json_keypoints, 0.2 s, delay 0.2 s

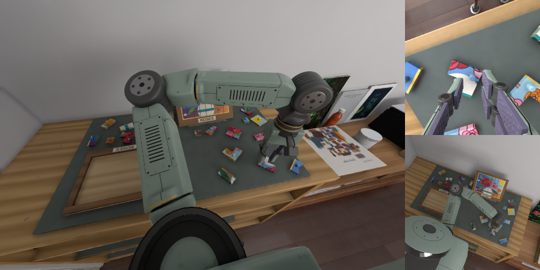R 450 -294 68, 0 0 -100, 33 94 0, 28. Base. Camera 234 -16 465, 67 -14 -73, -20 -98 0
{"arm": {"points": [450.1, -293.8, 187.7, 442.1, -316.5, 67.7, 457.9, -271.0, 67.7]}, "base": [0.0, 0.0, 0.000]}

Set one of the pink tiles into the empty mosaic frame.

{"arm": {"points": [449.9, -293.7, 162.6, 446.4, -303.2, 42.6, 453.1, -284.1, 42.7]}, "base": [-0.2, -0.1, 0.000]}
